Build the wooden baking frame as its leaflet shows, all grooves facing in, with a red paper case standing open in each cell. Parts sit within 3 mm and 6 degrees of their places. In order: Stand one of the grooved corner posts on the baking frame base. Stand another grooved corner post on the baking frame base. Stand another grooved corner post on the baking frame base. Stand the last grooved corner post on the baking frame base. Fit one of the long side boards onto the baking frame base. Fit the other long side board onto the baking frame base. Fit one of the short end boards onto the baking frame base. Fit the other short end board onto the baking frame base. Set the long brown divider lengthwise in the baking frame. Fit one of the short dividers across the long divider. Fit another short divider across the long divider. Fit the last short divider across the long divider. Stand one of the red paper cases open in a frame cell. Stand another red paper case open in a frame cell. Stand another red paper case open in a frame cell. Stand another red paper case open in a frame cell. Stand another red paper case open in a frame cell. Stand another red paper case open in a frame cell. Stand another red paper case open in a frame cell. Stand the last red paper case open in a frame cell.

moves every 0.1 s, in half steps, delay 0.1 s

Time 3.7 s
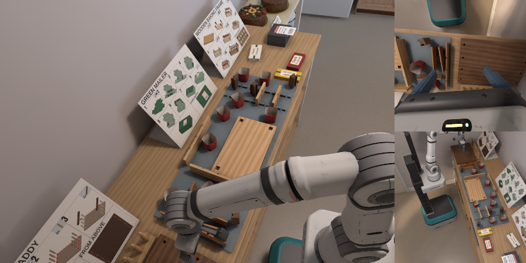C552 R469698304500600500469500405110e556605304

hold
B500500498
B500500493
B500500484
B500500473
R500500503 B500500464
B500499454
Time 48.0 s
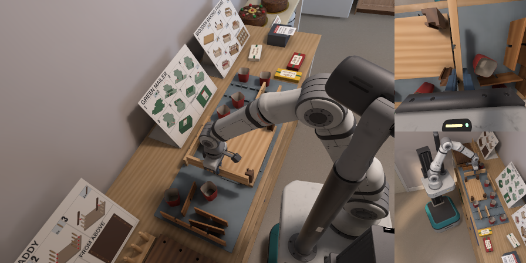C552 R484731379499600500454499411012e552614351

R508462528498528499500
R515480550498550499500
R522494569501572498500
R527504579501584498500
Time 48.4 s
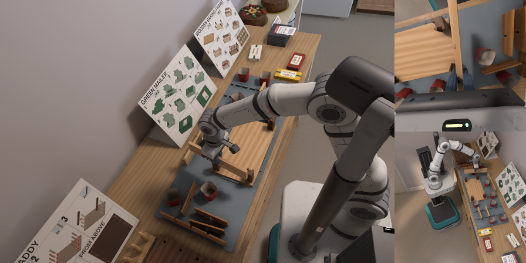C552 R486722385500600499436499423012e556612351

R529508583500588500500
R527510585500588500500
R527510585501588498500
R527510582501586498500
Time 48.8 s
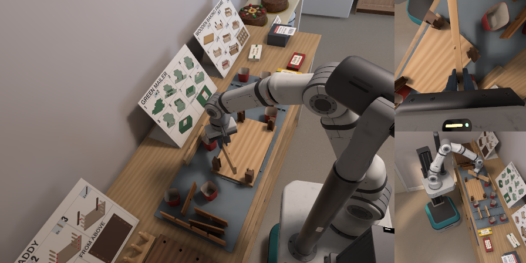C552 R492724403499600499402499478012e556614359

R525510578503582500500
R521508561503566500500
R514504542500546500500
R509500521500524500500
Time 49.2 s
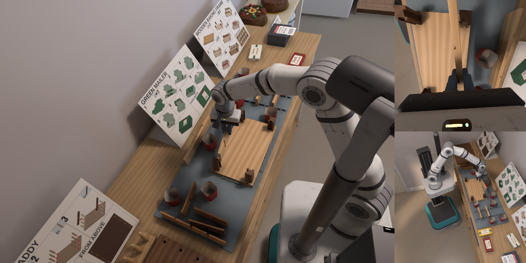C552 R497726420500600500407500537012e556617367

R502500507
hold
hold
R500508500
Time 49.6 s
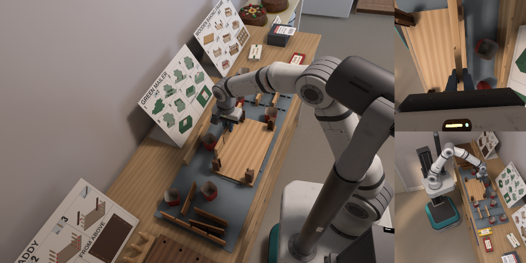C552 R498726422500600500411500547012e556618369

R500518500
R500518500
R500512500
R501508498
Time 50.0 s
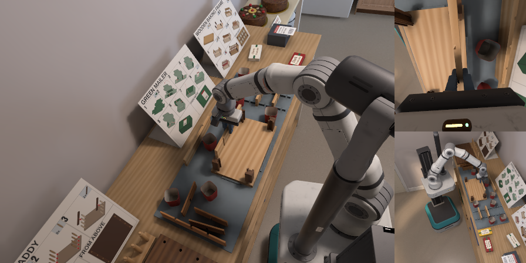C552 R498729422500600500411500546012e555619370

R498508499
R500506500
hold
hold
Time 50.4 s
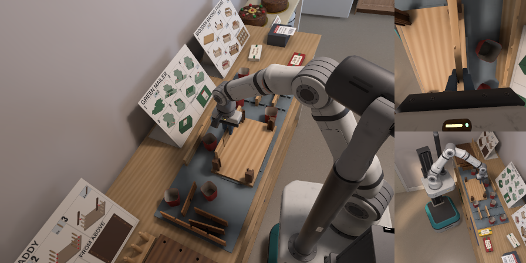C552 R498731422500600500411500546012e554619370

hold
R500516500
R500534500
R500542500
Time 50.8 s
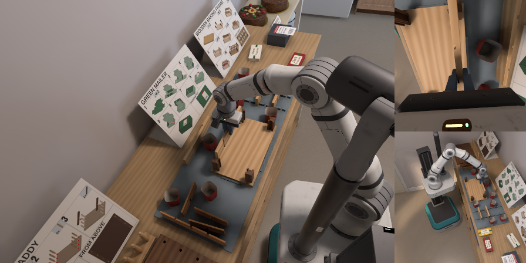C552 R498732422500600500411500546012e554620371

R500540500
R501540498
R500536500
R500528500
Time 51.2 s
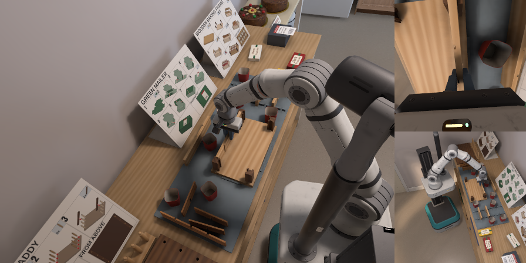C552 R498742422500600500411500546012e550623374

R500520500
hold
hold
R500500500
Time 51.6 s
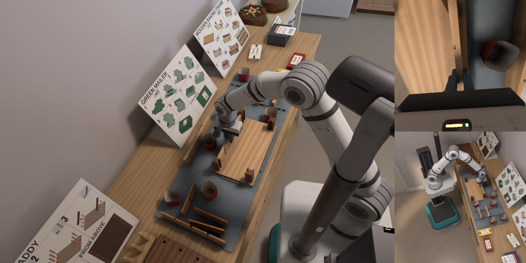C552 R498746422500600500411500546012e549625376

hold
hold
hold
hold
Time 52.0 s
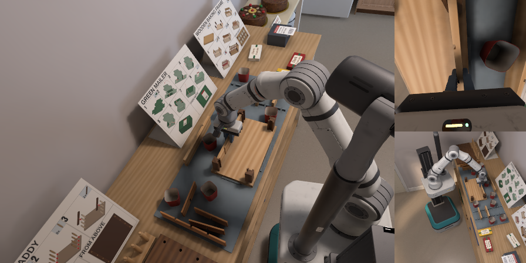C552 R498746422500600500411500546012e549625375

hold
hold
hold
R500500500500500500510
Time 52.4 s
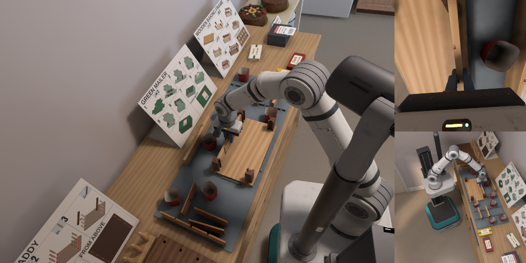C552 R498746422500600500411500546012e549625375

R500500500500500500509
hold
hold
hold
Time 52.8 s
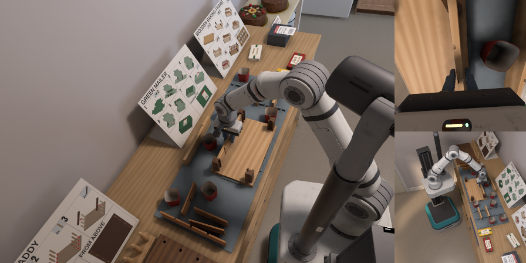C552 R498746422500600500411500546021e549625376

R500486500
R501466498
R500446497
R497436500
